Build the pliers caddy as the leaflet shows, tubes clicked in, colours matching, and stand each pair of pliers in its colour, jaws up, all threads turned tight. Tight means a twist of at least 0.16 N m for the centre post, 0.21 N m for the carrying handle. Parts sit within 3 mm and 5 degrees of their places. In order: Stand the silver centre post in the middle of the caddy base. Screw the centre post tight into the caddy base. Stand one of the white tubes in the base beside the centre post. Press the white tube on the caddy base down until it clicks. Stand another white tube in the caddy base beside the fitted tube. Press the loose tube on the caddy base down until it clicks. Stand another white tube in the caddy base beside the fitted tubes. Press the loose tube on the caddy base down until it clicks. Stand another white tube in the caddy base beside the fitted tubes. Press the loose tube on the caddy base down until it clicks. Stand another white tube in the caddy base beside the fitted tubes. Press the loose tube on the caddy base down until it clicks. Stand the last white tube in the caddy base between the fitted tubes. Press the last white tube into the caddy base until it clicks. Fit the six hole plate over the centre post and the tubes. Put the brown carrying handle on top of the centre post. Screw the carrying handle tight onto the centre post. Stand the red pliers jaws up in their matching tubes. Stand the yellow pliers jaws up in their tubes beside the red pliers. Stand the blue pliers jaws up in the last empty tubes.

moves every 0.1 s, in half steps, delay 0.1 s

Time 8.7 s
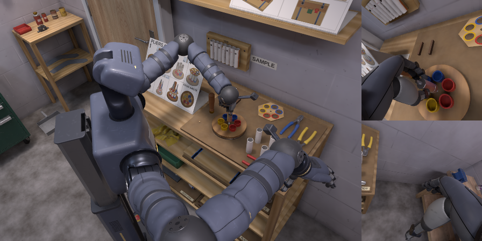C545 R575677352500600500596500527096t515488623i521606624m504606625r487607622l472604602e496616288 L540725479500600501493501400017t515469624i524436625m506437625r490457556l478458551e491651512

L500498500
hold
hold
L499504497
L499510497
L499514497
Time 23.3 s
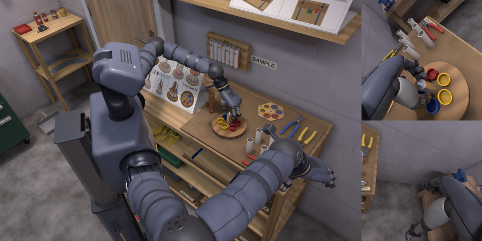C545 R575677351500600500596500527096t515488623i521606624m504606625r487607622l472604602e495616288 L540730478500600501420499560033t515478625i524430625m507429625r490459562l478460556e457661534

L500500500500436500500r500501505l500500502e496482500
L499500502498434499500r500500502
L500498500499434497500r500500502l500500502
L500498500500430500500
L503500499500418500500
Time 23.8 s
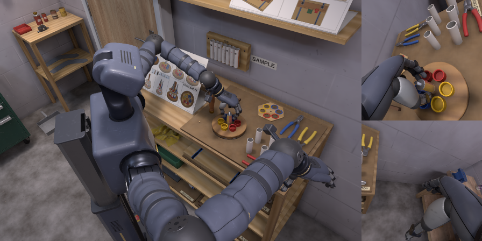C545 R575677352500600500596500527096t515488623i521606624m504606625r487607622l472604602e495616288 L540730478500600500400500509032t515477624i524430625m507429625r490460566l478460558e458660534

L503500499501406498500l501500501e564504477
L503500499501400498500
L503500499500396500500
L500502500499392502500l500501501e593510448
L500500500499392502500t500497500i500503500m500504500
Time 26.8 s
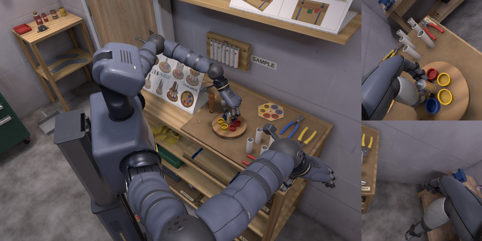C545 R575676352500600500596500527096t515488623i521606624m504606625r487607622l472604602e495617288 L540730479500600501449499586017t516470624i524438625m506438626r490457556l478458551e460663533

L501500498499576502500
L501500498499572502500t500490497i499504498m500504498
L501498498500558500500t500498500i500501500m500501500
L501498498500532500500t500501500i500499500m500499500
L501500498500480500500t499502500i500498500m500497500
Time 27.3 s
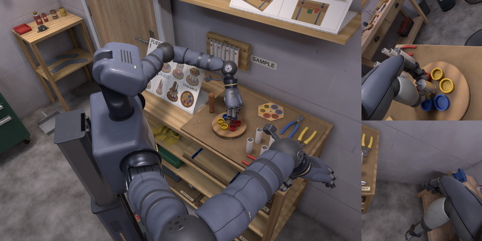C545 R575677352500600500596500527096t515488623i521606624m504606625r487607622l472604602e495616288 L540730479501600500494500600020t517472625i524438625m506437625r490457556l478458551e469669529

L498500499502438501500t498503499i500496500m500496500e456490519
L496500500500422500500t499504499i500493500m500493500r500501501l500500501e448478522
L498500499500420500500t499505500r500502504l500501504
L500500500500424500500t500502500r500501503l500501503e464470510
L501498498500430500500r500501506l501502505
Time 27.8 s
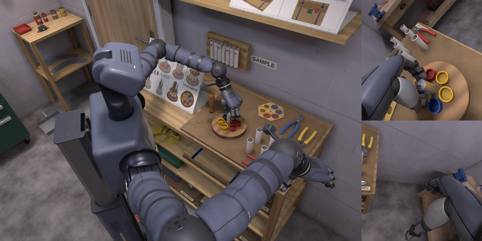C545 R575677352500600500596500527096t515488623i521606624m504606625r487607622l472604602e495616288 L540730479500600501434499575032t515478624i524430625m506430625r490458559l478459554e458664534

L498500499500434500500t500499500l500500503
L498500499498434499500l500500503e493484501
L500500500498432499500r500500502l500500502
L500500500500432500500r500500502
L500500500500428500500r500500502
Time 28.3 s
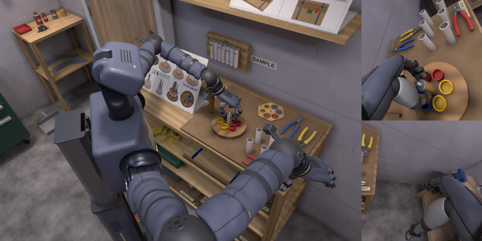C545 R575677352500600500596500527096t515488623i521606624m504606625r487607622l472604602e496616288 L540730478500600500403500523032t515477624i524430625m506430625r490459564l478460558e457661534

L503498499500416500500l501500501e542510486
L503500499500402500500r500501501
L503498499501396498500e582508466
L502500501501394498500l500501501
L502500501500392500500e593508448
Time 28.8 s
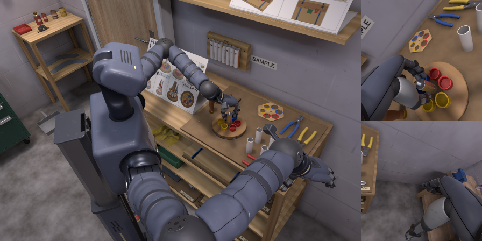C545 R575677352500600500596500527096t515488623i521606624m504606625r487607622l472604602e495617288 L540730478501600500421501439032t515477624i524430625m506430625r490460566l479460559e473664527

L500500500499392502500t500497500i500503500m500504500
L498500499501396503500t500496500i500504500m500505500e580504442
Re502504501 L499502497501406503500i500504500m500505500e568476444
L501500498502442501500t500497500i500504500m500505500
L500498500502478501500t500497500i500504500m500505500e517486483
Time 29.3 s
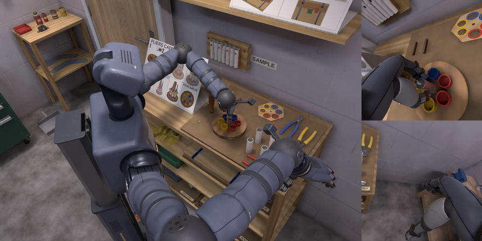C545 R575677351500600500596500527096t515488623i521606624m504606625r487607622l472604602e496616288 L541730478501600501492501400023t516473624i524435625m506434626r490460566l479461560e491662514

Lt499497500i500504500m500500499
Lt499497500i499505500
L498500499499506502500t500499500i499501500m500503499
L498500499499528502500t500494499i499503499m500506499r500500499l500500499
L498500499500554500500t501491497i499504498m500507498r500500497l501500497
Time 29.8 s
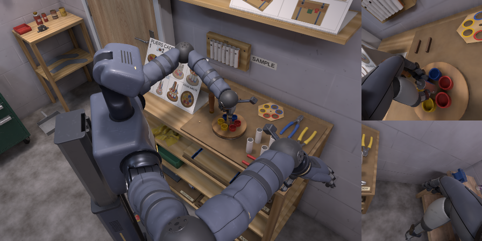C545 R575677352500600500596500527096t515488623i521606624m504606625r487607622l472604602e495617288 L540730478500600501485501401019t516471624i524437626m507436625r490460566l478461560e490661515

L500500500498580499500t500490497i499506498e454482538
L500500500500598500500t500490497m499506498r500500497l501499497
L500500500500606500500r500500497l501499497
L500500500500608500500r500500497e409490552
L500500500500608500500t500488496i499506498m500506498r500500497l500500498
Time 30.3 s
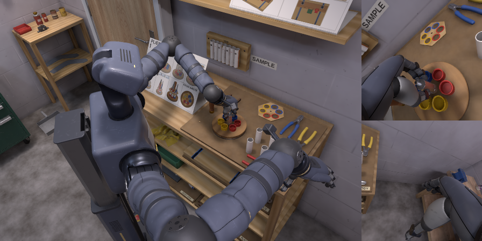C545 R575677352500600500596500527096t515488623i521606624m504606625r487607622l472604602e496616288 L540730478500600501414500449017t516470624i524438625m506437625r490460561l479460555e472657527

L500500500500604500500t500486496m500506498r500500497l500500498
L500500500498592499500i499506498l500500498e439486522
L500500500498580499500m500507498r500499498l500499498
L501500498500572500500t499486496e484474501
L501500498500566500500
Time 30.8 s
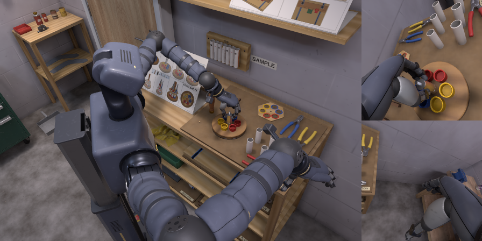C545 R575677352500600500596500527096t515488623i521606624m504606625r487607622l472604602e496616288 L540730478500600501404500528017t516470624i523438625m506438625r491460557l479459552e458653533

L502498501500560500500r499499499l500499499
L502500501500556500500e501522503
L503500499500558500500e502548505
L502500501500566500500r500498499e507560503
Re500500500 L503498499500572500500e519564498
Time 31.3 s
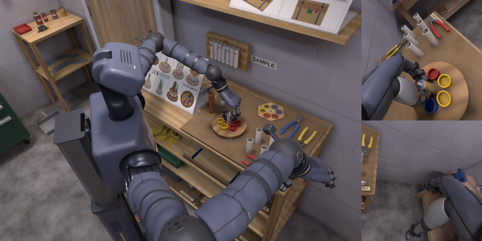C545 R575677352500600500596500527096t515488623i521606624m504606625r487607622l472604602e496616288 L540730479500600501434500575017t516470624i523438625m506438625r490458556l478458551e459660533

Re502500501 L501498498500576500500e531558490
L501500498500576500500
L501500498499570502500t498491497i500503499m500503498
L501500498499558502500t500499500i500501500m500501500
L501500498500528500500t500501500i500499500m500499500
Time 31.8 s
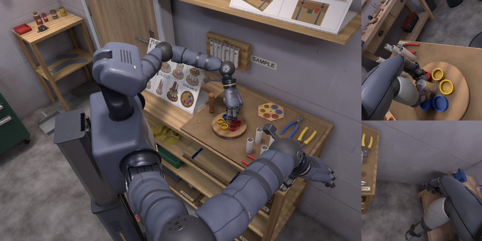C545 R575677352500600500596500527096t515488623i521606624m504606625r487607622l472604602e496616288 L540730479501600500491500600018t517471624i524438625m506438625r490457556l478458551e469669529

L500500500502476501500t500502500i500497500m500497500
L497500501502434501500t499503500i500496500m500496500e455484521
Re499498502 L497500501500418500500t499504500i500494500m500493500r500501501l500501501
L497498501500418500500t499504500r500501502
L498498499500424500500t499502500r500502506l500502505
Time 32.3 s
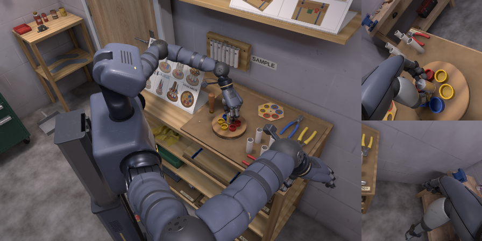C545 R575676352500600500596500527096t515488623i521606624m504606625r487607622l472604602e495616288 L540730479500600501443499582030t516476624i524432625m506431625r490458557l478459552e459665533

L499502497500432500500i500498500m501498500r500501504l501501504
L501500498498436499500t499500500l501502504e485480504
L500500500498436499500r500500502l501500504e496478500
L500500500500436500500l500500504
L500500500500434500500r500500502
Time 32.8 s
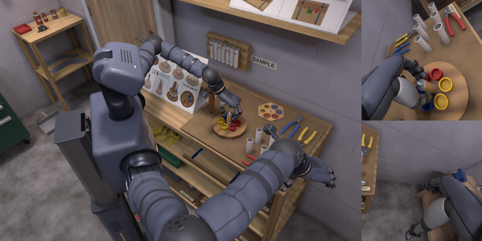C545 R575677352500600500596500527096t515488623i521606624m504606625r487607622l472604602e496616288 L540730479500600500406500535032t515477624i524430625m507430625r490459562l479461558e456660534

L501500498500430500500r500500502
L503498499500418500500r500500502
L502498501501406498500r500500502e558508481
L502500501501398498500
L503500499500394500500e589502460
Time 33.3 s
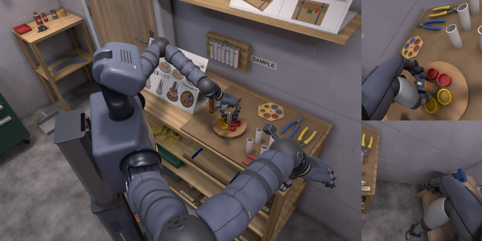C545 R575677352500600500596500527096t515488623i521606624m504606625r487607622l472604602e495616288 L540730479501600500409500458032t515477624i524430625m507429625r490459565l478461560e468664530

L501500498500394500500
L500500500502394501500t500497500i500502500m500503500r500501501
L498502499501396503500t500495500i500504500m500505500e579508444
Re498502499 L498502499499402502500t500495500e571476443
L500498500500436500500t500496500i500504500m500505500e545468459
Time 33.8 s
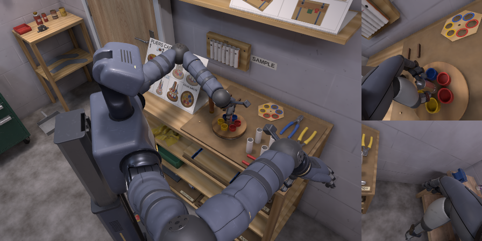C545 R575677352500600500596500527096t515488623i521606624m504606625r487607622l472604602e495616288 L540730479501600500483500402024t515473624i524433625m507434625r490460566l478461560e489664516

Re500502500 Lt500496500i500504500m500505500
L497500501499496502500t499496500m499500500
Lt499499500i500504500m500500499
L500498500499502502500t500497499i499500500m500503499
L500500500500524500500t500491497i499503499m500506498r500499498l501500498
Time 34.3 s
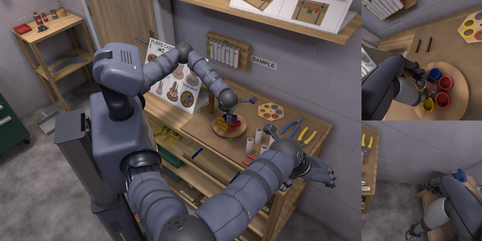C545 R575677352500600500596500527096t515488623i521606624m504606625r487607622l472604602e495616288 L540730479500600500493500400020t516471625i524436625m506435625r490460566l478461560e491662514

L500500500500552500500t501488496i499504498m500506498r500500497e474482523
L500500500500578500500t500489497r500500497l501500497
L500500500500596500500m500506498r500500497
L500498500500606500500r500500497l501500497e420482553
L500498500500608500500t500489497r500500497
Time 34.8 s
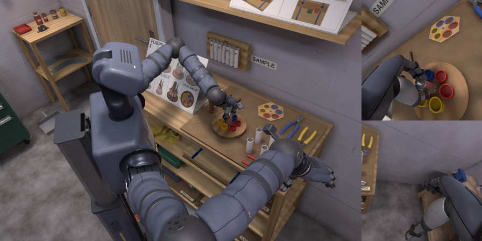C545 R575677352500600500596500527096t515488623i521606624m504606625r487607622l472604602e496616288 L540730479500600500428500431018t516470624i523437625m506437625r490460562l479461556e477658524

L500500500500606500500t500487496i499505499m500506498r500500497l500500498
L500500500500604500500t501486496m500507498r500500497l500500498e416494538
L500498500500594500500t501485496i499506499l500500498
L500500500498580499500m499508497r499499498l500499498e459476512
L500500500498572499500
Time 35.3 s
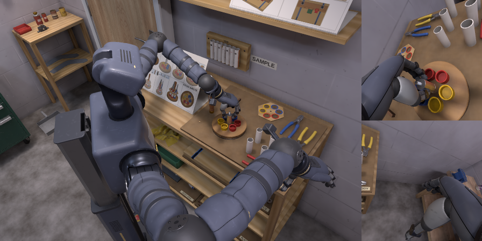C545 R575677352500600500596500527096t515488623i521606624m504606625r487607622l472604602e495616288 L540730479500600501401500514017t516469624i523437625m506437625r490460558l479460552e459655533

L501500498500566500500t500485495
L500500500500560500500r500499499l500499499
L502498501500558500500e504514500
L503500499500558500500e499540506
L501500498500564500500r500498499e507558503
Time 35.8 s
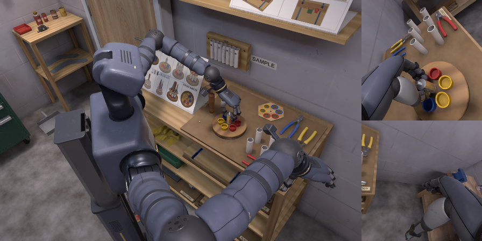C545 R575676352500600500596500527096t515488623i521606624m504606625r487607622l472604602e495616288 L540730479500600501424500565017t516470624i523437625m505438625r490459557l478459551e458656533

L500498500500572500500e518566500
Re500500500 L501498498500576500500e528560491
L501498498500576500500
L501498498500572500500t499490498i500504499m500504499
L501498498500558500500t500498500i500501500m500501500
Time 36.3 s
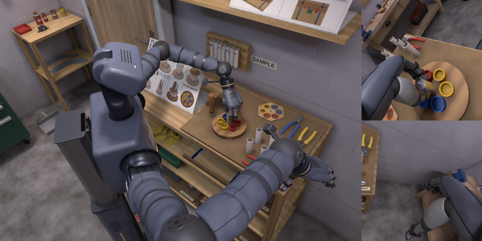C545 R575677352500600500596500527096t515488623i521606624m504606625r487607622l472604602e495616288 L540730479501600500480500598017t516470624i523437625m506438625r490457556l478459551e466668531

L501498498502532501500t500501500i500499500m500499500
L500498500502480501500t500502500i500497500m500497500
L500500500501438503500t499503500i500496500m500496500e456488519
L497500501500422500500t499504499i500495500m500494500r500501501l500500501
Re499498502 L497500501500420500500t499504500i500496500r500502504l500500503e452470517
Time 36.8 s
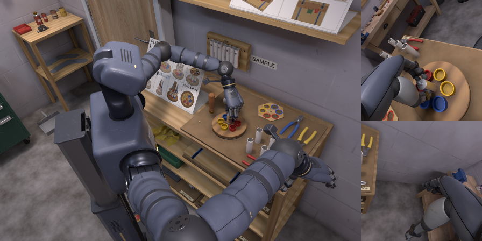C545 R575676352500600500596500527096t515488623i521606624m504606625r487607622l472604602e496615288 L541730479500600501458499591026t517474625i524433625m506433625r490457556l478459551e462667532

L498500499500424500500r500501503l500501503
L501498498500432500500t499501500m501498500r500501507l501502505
L501500498498436499500r500501505l500501503
L500500500498436499500r500501504l500500503e493478501
L498500499500434500500r500500502l500500502
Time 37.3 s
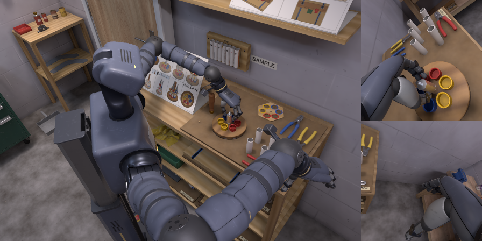C545 R575677352500600500596500527096t515488623i521606624m504606625r487607622l472604602e495615288 L540730479500600500412500547032t515477624i524430625m506429625r490460564l478460557e456661534

L499498497500432500500r500500502
L501500498500428500500
L502500501501416498500l501500501e539510487
L502500501501404498500
L503498499500396500500e578508470
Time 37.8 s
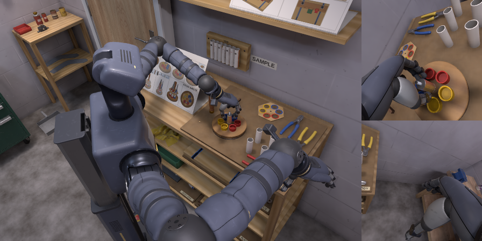C545 R575677352500600500596500527096t515488623i521606624m504606625r487607622l472604602e495616288 L540730479500600500403500476032t515477624i524430625m507429625r490460566l479461559e463663532

L503498499500394500500
L502500501500392500500e592510450
L500500500500392500500t500497500i500503500m500503500
Re500498500 L498502499501396503500t500495500i500505500m500505500e580504442
Re498500499 L498502499501404503500i500505500e571476443
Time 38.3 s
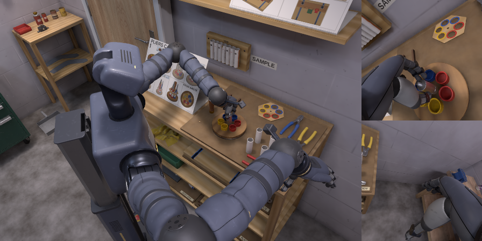C545 R575677352500600500596500527096t515488623i521606624m504606625r487607622l472604602e495616288 L540730479501600500475500403025t516473624i524434625m506433625r490460566l479461559e486665519

L500498500502438501500t499496500i500505500m500505500e545468459
Re502504496 L500498500500476500500t499496500i500505500m500505500
L497500501499494502500t500496500i500505500m500505500
Lt500498499i500501499m500501499
L500500500t501491497i499503498m500503498r500500498l500500499
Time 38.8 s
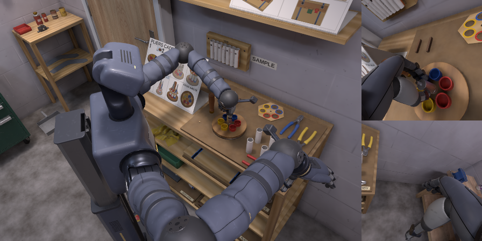C545 R575677352500600500596500527096t515488623i521606624m504606625r487607622l472604602e496616288 L540730479500600500494500400019t515472625i524438626m507437626r490460566l479461559e491662514

L501500498500504500500t501485495i499506498m499505497r500500497l500500497
L500500500500526500500t501484495i499507498m499506497
L499498502500552500500m499507498r500500497l501500498e475482521
L499498502500578500500m500507498r500500497l501499498
L499498502500596500500t501486496l500499498
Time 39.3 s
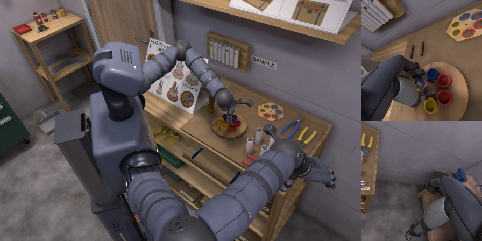C545 R575677351500600500596500527096t515488623i521606624m504606625r487607622l472604602e496616288 L540730479500600500460500408017t515470624i524438625m506437625r490460562l479460555e486659518

L499498502500606500500r500500497l500500498e420486553
L499498502500608500500l500500498
L500500500500608500500t500485496r500499497l500499498e406492549
L500500500498606499500
L500498500498594499500e433490526
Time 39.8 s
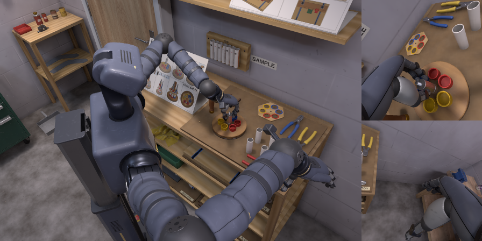C545 R575677352500600500596500527096t515488623i521606624m504606625r487607622l472604602e495616288 L540730479500600501401500483017t516470624i524438625m506438625r491459558l479459552e464657531

L500500500498580499500t499486496r499499499l500499499e462478511
L500500500500574500500
L502500501500566500500
L502500501500560500500i498507498r500499499
L502498501500558500500e502514501
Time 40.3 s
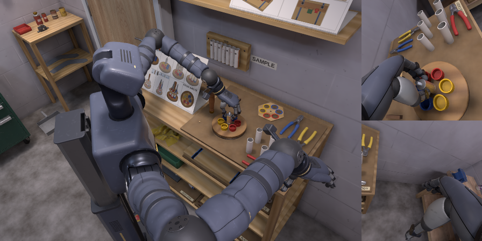C545 R575677352500600500596500527096t515488623i521606624m504606625r487607622l472604602e496616288 L540730479500600501412500548017t516470624i524438625m506437625r490458557l478458551e458652533

L502500501500558500500e503542504
L502500501500564500500e505560504
L502498501500572500500e515566501
Re500498500 L502498501500576500500t498485496i499507498m500505498r500499499e528560491
L502500501500576500500
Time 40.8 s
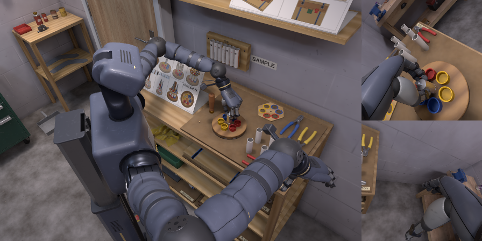C545 R575676352500600500596500527096t515488623i521606624m504606625r487607622l472604602e495616288 L540730479500600501456500590017t516470624i523438625m506438625r490457556l478458551e462666533

L503500499500572500500t498490497i499505498m500503498
L503500499500558500500t500498500i500501500m500501500r500501500
L501502498499532502500t500501500i500499500m500499500
L501502498501480503500t500502500i500498500m500498500
L500502500502436501500t499503500i500496500m500496500e458484520
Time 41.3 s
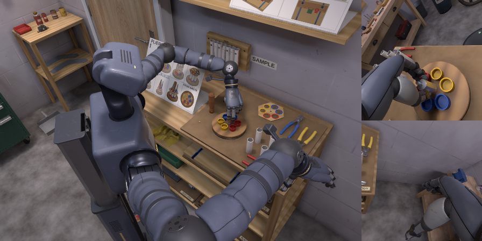C545 R575677352500600500596500527096t515488623i521606624m504606625r487607622l472604602e495616288 L541730479500600500486500599021t517473625i524436625m506437625r490458556l478458551e468669530

L497500501500420500500t499504499i500494500m500494500r500500501l500500501
L496500500500418500500t499505499i500495500m500495500r500502503l500502503e451472519
L498500499500424500500t499503500r500501506l501503504
L500500500500432500500t499501500m500498500r500501504l500501504
L501500498500436500500r500500503l500500503
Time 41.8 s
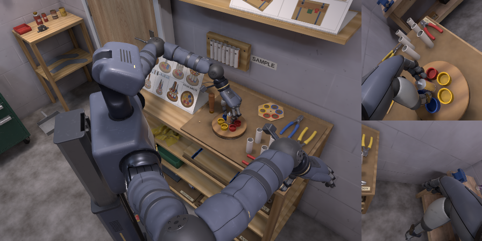C545 R575677352500600500596500527096t515488623i521606624m504606625r487607622l472604602e496616288 L540730479500600501425499566032t516477624i524430625m506430625r490459561l478460555e457663534

L501498498498436499500r500500502l500500503e493480501
L498500499498434499500r500500502
L500500500500434500500r500500502
L502500501500430500500r500500502l501500501
L502500501501420498500r500500502
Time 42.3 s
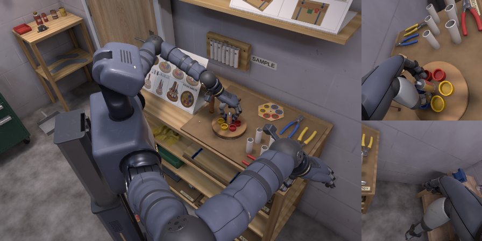C545 R575677352500600500596500527096t515488623i521606624m504606625r487607622l472604602e495616288 L540730479499600500401499511032t515477624i524430625m506430625r490460564l478460558e458662534

L503498499501408498500r500500502e559508479
L503498499500400500500l500501501
L502500501500394500500e590506458
L500500500500392500500
L500500500502392501500t500498500i500502500m500502500e590514445
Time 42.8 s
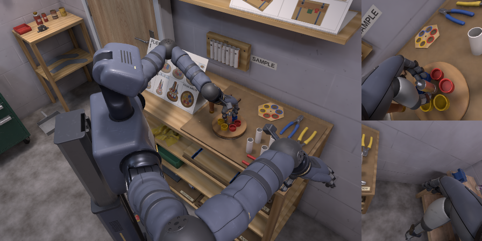C545 R575676352500600500596500527096t515488623i521606624m504606625r487607622l472604602e495616288 L541730479501600500431500427032t515477624i524430625m506430625r490460566l479461560e477664525

L498502499501396503500t500496500i500505500m500504500e583506442
Re502500501 L499502497499402502500m500504500e571480443
L501500498499434502500t500496500i500505500m500504500e545472459
Re500502500 L500498500502472501500t500497500i500505500m500504500
Lt500497500i500505500m500504500
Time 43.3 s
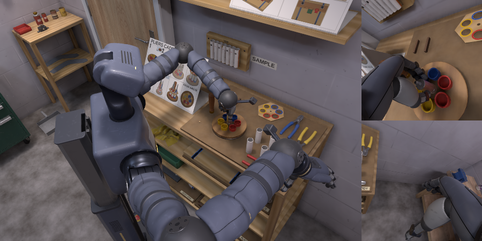C545 R575677351500600500596500527096t515488623i521606624m504606625r487607622l472604602e495617288 L541730479501600500493501400021t515472624i524436626m506435625r490460566l479461560e491662514

Lt500497500i500501500m500499500
Lt500499500i500502500m500501500
Lt500492498i499504499m500503499r500500498l500499499
L500500500499510502500t500487496i499508497m500507497r500500497l501500497
L500500500500536500500t501485496i498509497m500507497l501500497
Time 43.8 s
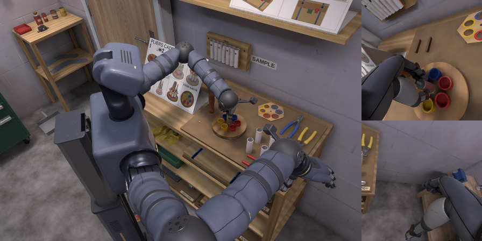C545 R575677351500600500596500527096t515488623i521606624m504606625r487607622l472604602e496616288 L541730479500600500491500400018t516470624i524438626m506436625r490460564l479461558e491661514

L499500502500564500500i498509497m500508497r500500497l501499497
L497500501500586500500r500500497l501500497
L499500502500600500500m500507498l500500498e426482554
L499500502500606500500t500485496r500500497l500500498
L499500502500608500500e411488549
